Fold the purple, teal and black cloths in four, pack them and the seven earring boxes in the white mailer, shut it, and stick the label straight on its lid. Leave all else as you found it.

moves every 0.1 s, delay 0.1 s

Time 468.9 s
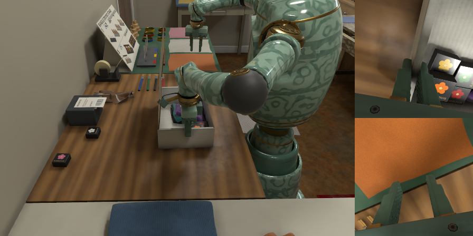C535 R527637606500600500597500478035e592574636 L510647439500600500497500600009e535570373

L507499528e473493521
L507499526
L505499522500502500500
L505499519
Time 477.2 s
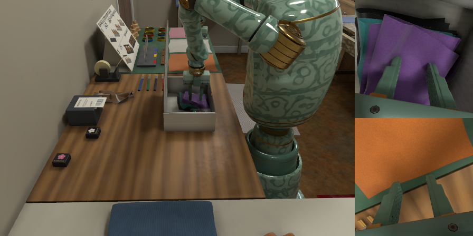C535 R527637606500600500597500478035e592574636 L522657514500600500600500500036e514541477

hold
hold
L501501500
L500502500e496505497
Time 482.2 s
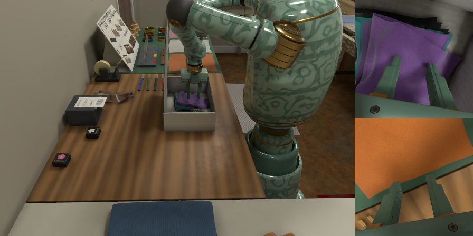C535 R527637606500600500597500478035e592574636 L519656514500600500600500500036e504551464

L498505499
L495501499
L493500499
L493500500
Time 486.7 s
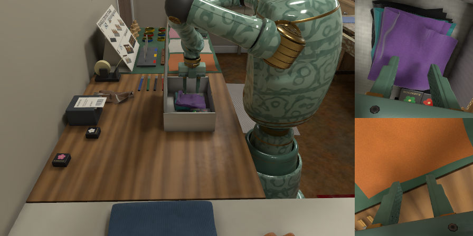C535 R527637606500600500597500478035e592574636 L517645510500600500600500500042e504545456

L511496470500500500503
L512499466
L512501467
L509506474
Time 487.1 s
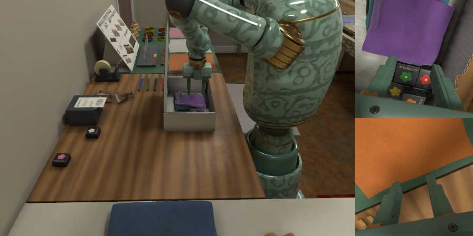C535 R527637606500600500597500478035e592574636 L521643498499600501600501499048e504540446

L506510482499500499500e496511489
L504512486e493518486
L504512487500500500503e493520486
L503507492e496512489
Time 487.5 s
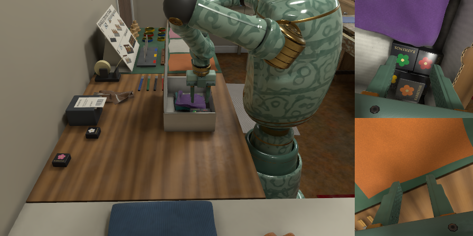C535 R527637606500600500597500478035e592574636 L524646489500600500600500499048e502544439

Le499504497
hold
hold
hold
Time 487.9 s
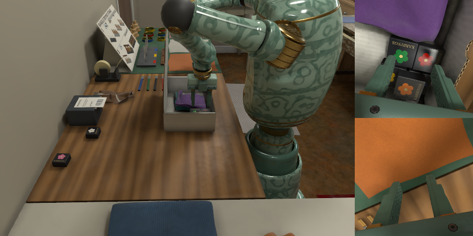C535 R527637606500600500597500478035e592574636 L525648487500600501600500499051e501547436

L500500500
hold
hold
hold
L500505499e498508499
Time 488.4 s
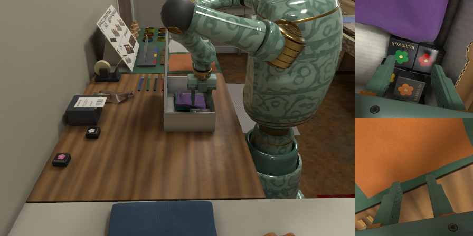C535 R527637606500600500597500478035e592574636 L525648487500600500600500499051e501547437

L501510499e496514498
L500511499e496518497
L500510499e496516495
L500508500e497511497
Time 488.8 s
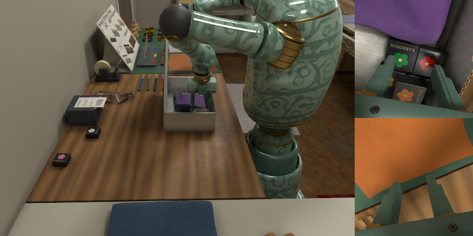C535 R527637606500600500597500478035e592574636 L525653487500600500600500499051e500552436

L500505500e499505501
L501503500e499502500
L501502500e499503499
L500501500
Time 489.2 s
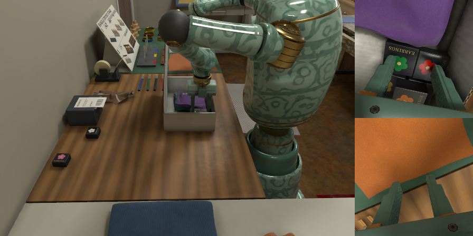C535 R527637606500600500597500478035e592574636 L525655487500600501600500499051e499555435

hold
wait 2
L501500499
L501501499
L500501500
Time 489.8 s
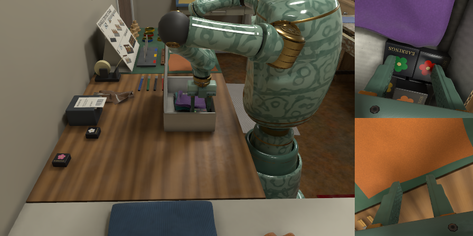C535 R527637606500600500597500478035e592574636 L525655487500600501600500500051e499556435

L500501500
hold
hold
L498501500e500504499
L497500500e499506493
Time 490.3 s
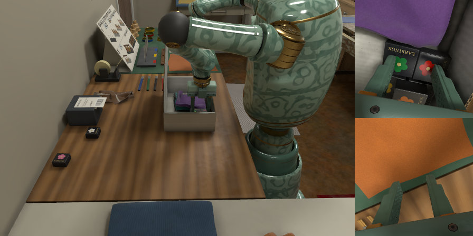C535 R527637606500600500597500478035e592574636 L524656487500600500600500499051e499556435

L495500500e500508494
L495500499e500507493
L495500499e500504494
L496501500e500502498
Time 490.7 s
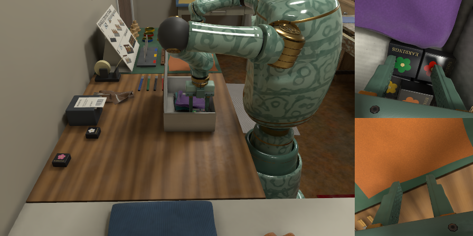C535 R527637606500600500597500478035e592574636 L523655487500600500600500500051e499559432

Le500501500
hold
hold
hold
L500490499
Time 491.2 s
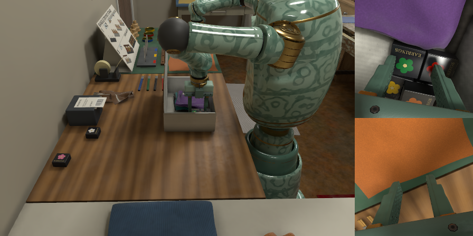C535 R527637606500600500597500478035e592574636 L522655487500600501600500500051e499559432

L499479499
L499474499
L498474498500500500503
L495471490
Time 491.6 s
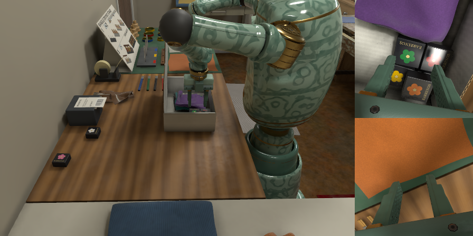C535 R527637606500600500597500478035e592574636 L521647486500600501600500499052e500553430

L490470480
L487479469
L486491462e517504450
L486497459e519517445
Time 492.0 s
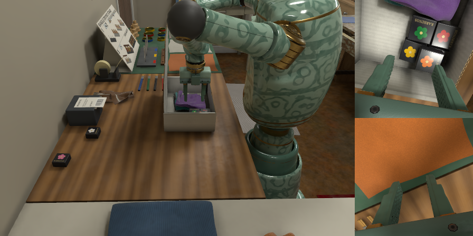C535 R527637606500600500597500478035e592574636 L517637478499600501600501499054e506545416

L486499459e522523447
L491502462499500500500e523524456
L496507466e522524464
L497509470e522521469
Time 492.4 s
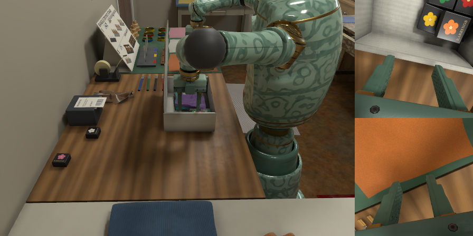C535 R527637606500600500597500478035e592574636 L511637459500600501600500499054e515554393

L497509470e524523472
L497508469
L497507469500499500503
L495507473500493501500
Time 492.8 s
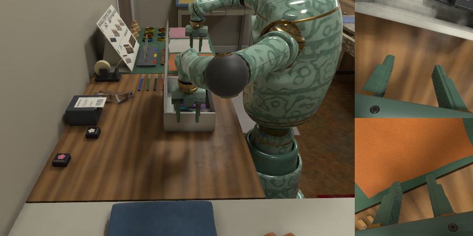C535 R527637606500600500597500478035e592574636 L509640446500600501600500500054e526563380

L493506476501488502500e526515482
L492505476501485503500e526515484
L492505475501484503500e525509486
L492505476502484503500e524505488
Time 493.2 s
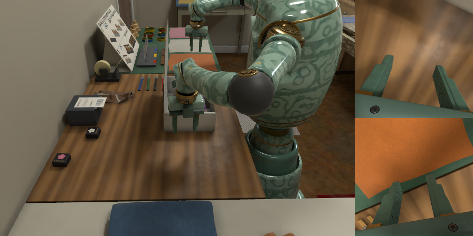C535 R527637606500600500597500478035e592574636 L506643434496600502598503518057e538569372

L491504477502485503500
L491504476501485503500
L492505477501485503500
L490503484502485503500
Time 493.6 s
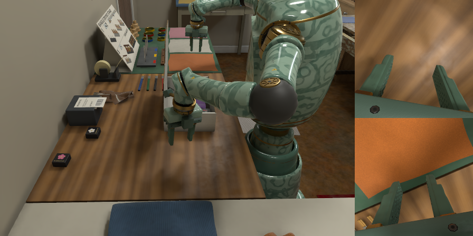C535 R527637606500600500597500478035e592574636 L502645424492600504591506541057e548572367

L488500491502485503500
L487499494502485503500
L488499495501487502500
L493499497501492501500
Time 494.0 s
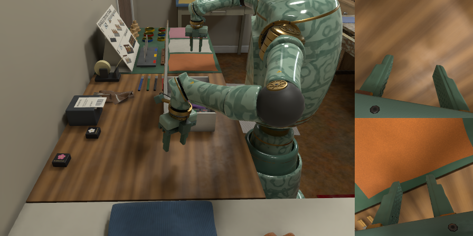C535 R527637606500600500597500478035e592574636 L497646420487599504579508560057e552573366

hold
hold
L495499497500494502500
L490499494501488503500
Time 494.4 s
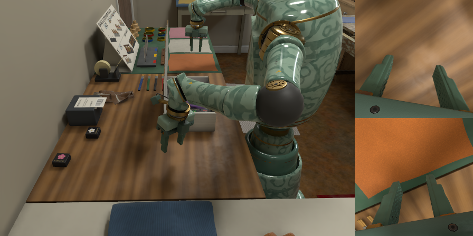C535 R527637606500600500597500478035e592574636 L495645419486599504576508565057e551573366

L488500494502486502500
L488500494502486502500
L488499494501486503500
L487499494501485503500
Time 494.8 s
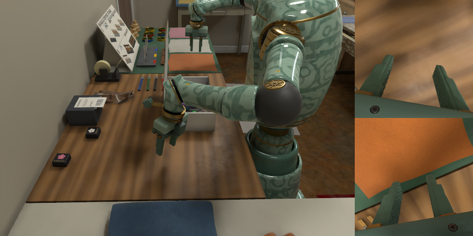C535 R527637606500600500597500478035e592574636 L490645416481598503560509580057e551573366

L487499494502486503500
L487499494502486503500
L486498497502485503500
L483498501502484503500
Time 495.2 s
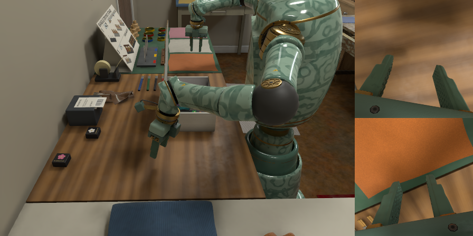C535 R527637606500600500597500478035e592574636 L484645414477597501540508591057e549572367

L481498503502484503500
L481498503501484503500
L482498503501484503500
L482498502502483503500e485494507
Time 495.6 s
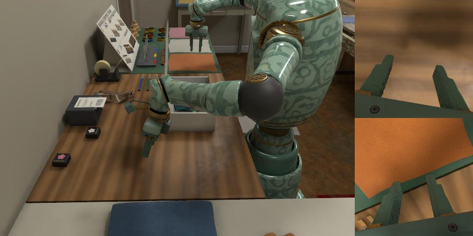C535 R527637606500600500597500478035e592574636 L476644415473596498516507598057e543571369

L481498502502483504500e485494508
L481498503502484504500e484495509
L482498503502484503500
L482497502502484503500
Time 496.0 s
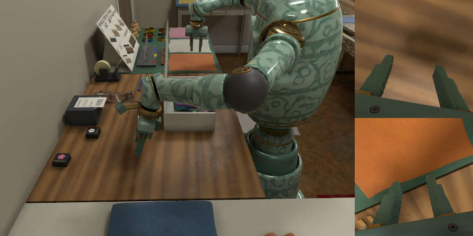C535 R527637606500600500597500478035e592574636 L467644416469595493490504599057e535569373

L482497502502484503500
L481498503502485503500
L476498512501491502500
L471497521
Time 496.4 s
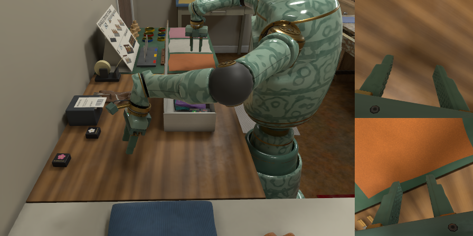C535 R527637606500600500597500478035e592574636 L458643418468594489467500594057e528568378

L469497524
L468497525
L467497524
L470497523
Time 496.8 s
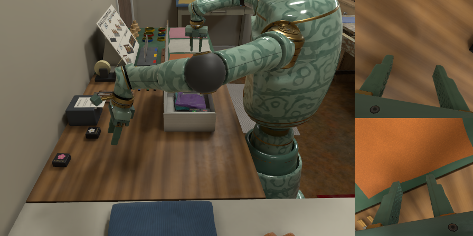C535 R527637606500600500597500478035e592574636 L444642429468594489467500594057e516567390

L482497514e487498519
hold
hold
L501500499
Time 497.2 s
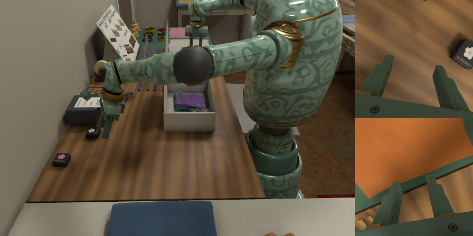C535 R527637606500600500597500478035e592574636 L438641434468594489467500594057e510566399

B500501499
B498506493
B496515480
B493526467
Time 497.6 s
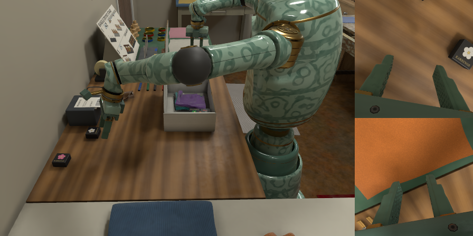C535 R527637606500600500597500477035e593574635 L437642435468594489468500595057e509566398

B491536456
B489542448
B489545443
B489546443
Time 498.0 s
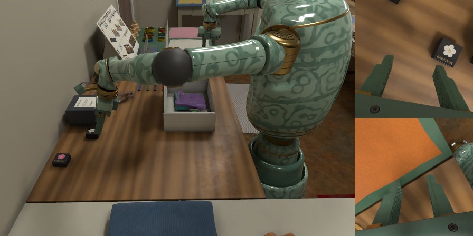C535 R545637599500600500593500463035e612574621 L430642443466594494482500598057e498566397

B489543447
B490537453
B492530462
B495520475
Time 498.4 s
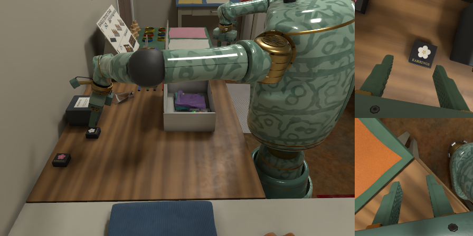C535 R562637589500600500586500449035e632574600 L425642453466594500498500600057e483566397

B498509489
hold
hold
L501499500
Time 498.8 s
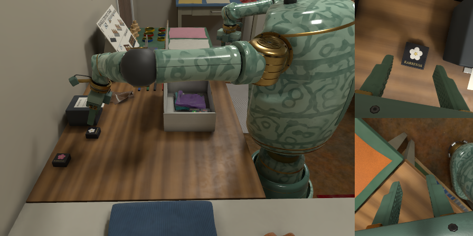C535 R565637587500600500584500446035e637574593 L424642455466594501501500600057e479566397

hold
hold
hold
L497511501500501500500
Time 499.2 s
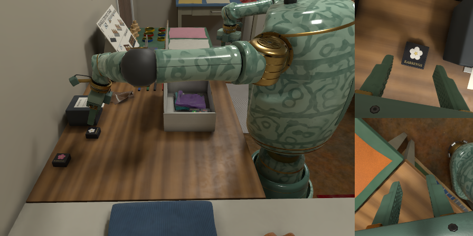C535 R565637587500600500584500446035e637574593 L424642455466594501501500600057e479566397

L493523501
L492529502500502500500
L493527502
L496520502500501501500
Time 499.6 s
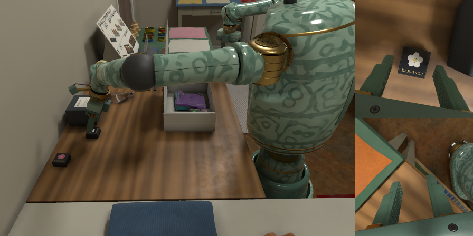C535 R565637587500600500584500446035e637574593 L421652456466594501503500600057e479571401

L499513500
L500511499
L501511500
L501507500
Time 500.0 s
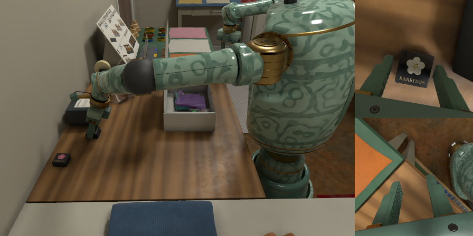C535 R565637587500600500584500446035e637574593 L420658456466594501503500600057e478575403

L500501500
hold
hold
L500499500500500500497
L500499500500500500496
